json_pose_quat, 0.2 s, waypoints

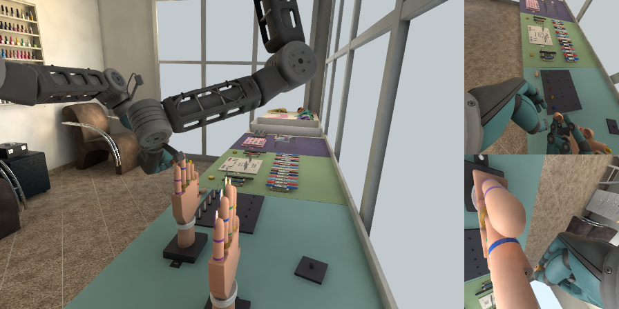R 134 -62 194, 42 -86 -29, 56 50 -66, 4, tips 16 34 124, 16 60 125, 7 45 63, -10 43 56. L 188 -54 215, -75 -5 -66, -51 68 52, 22, tips 15 -28 124, 24 -65 126, 6 -65 125, -10 -40 66. Camera -503 283 425, 72 -63 -28, -66 -75 2
{"right": {"position": [0.134, -0.062, 0.194], "rotation": [0.352, 0.139, 0.791, -0.481], "gripper": 0.004, "thumb": [0.016, 0.034, 0.124], "index": [0.016, 0.060, 0.125], "middle": [0.007, 0.045, 0.063], "ring": [-0.010, 0.043, 0.056]}, "left": {"position": [0.188, -0.054, 0.215], "rotation": [0.386, 0.373, -0.832, -0.142], "gripper": 0.022, "thumb": [0.015, -0.028, 0.124], "index": [0.024, -0.065, 0.126], "middle": [0.006, -0.065, 0.125], "ring": [-0.010, -0.040, 0.066]}}

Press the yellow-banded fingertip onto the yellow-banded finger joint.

{"right": {"position": [0.136, -0.060, 0.188], "rotation": [0.346, 0.136, 0.792, -0.485], "gripper": 0.000, "thumb": [0.017, 0.045, 0.121], "index": [0.018, 0.049, 0.122], "middle": [0.007, 0.045, 0.064], "ring": [-0.010, 0.042, 0.056]}, "left": {"position": [0.187, -0.054, 0.215], "rotation": [0.387, 0.371, -0.832, -0.141], "ring": [-0.010, -0.041, 0.065]}}
